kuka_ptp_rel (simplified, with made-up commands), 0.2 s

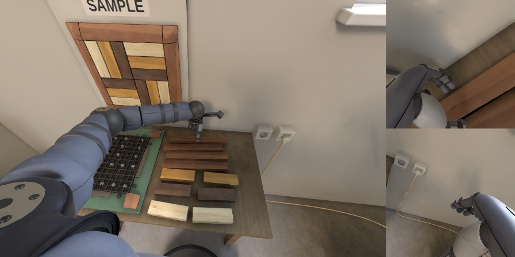R joints 102 95 -69 134 -92 86 -141, 380 -360 385, 0 0 -100, 100 0 0, 96, tips 15 -12 123, 21 106 124, 4 106 125, -13 107 122, -28 104 102. L joints 64 36 -82 78 50 -70 69, 612 222 41, -24 -9 -97, -90 -35 25, 56, tips 15 -11 125, 24 -82 125, 6 -82 126, -10 -40 66, -21 -39 60. Torso joints 763. Base. Head 24 47. Camera 123 32 655, 62 28 -73, 41 -91 0

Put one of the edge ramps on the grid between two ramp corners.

R: PTP_REL {A1 0.02, A2 0.04, A3 0.01, A4 0.06, A5 0.02, A6 0.01, A7 0.02}
L: PTP_REL {A1 -1.13, A2 -0.62, A3 -0.12, A4 -1.36, A5 -0.80, A6 1.33, A7 -0.01}
L: GRIP(55.1)
